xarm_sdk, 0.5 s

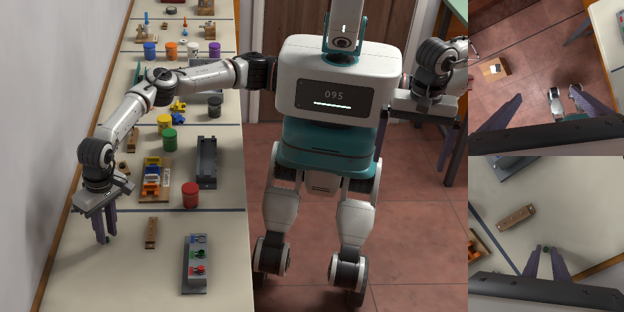R 577 -492 27, -1 -3 -100, 93 -38 0, 26. L 397 190 264, 0 0 -100, 0 -100 0, 128. Base. Camera 1429 26 1008, -77 -18 -61, -24 97 2
right.set_servo_cartesian([577.0, -492.4, 26.7, 179.8, 2.0, 67.9])
right.set_gripper_position(171)
left.set_servo_cartesian([397.1, 190.1, 264.3, 179.9, 0.0, 0.1])
left.set_gripper_position(850)
base.move(0.0, 0.0, 0.0)

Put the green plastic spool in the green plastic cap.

right.set_servo_cartesian([575.6, -494.9, 21.3, 180.0, -0.1, 68.0])
right.set_gripper_position(58)
left.set_servo_cartesian([397.4, 190.2, 264.2, 180.0, 0.0, 0.1])
